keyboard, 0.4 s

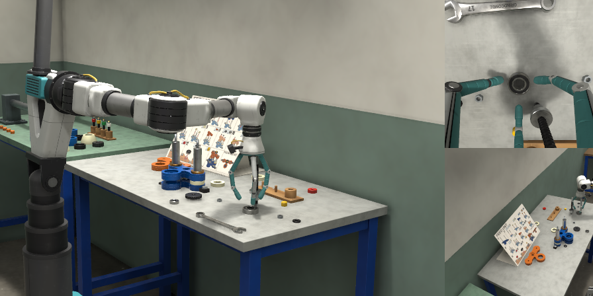R 99 596 2070, 1 100 0, -12 0 99, 64, tips 0 -39 199, 33 19 199, -33 19 199. Base. Camera 644, 0 21 98, 100 -1 0

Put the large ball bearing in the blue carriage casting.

> d1 f22
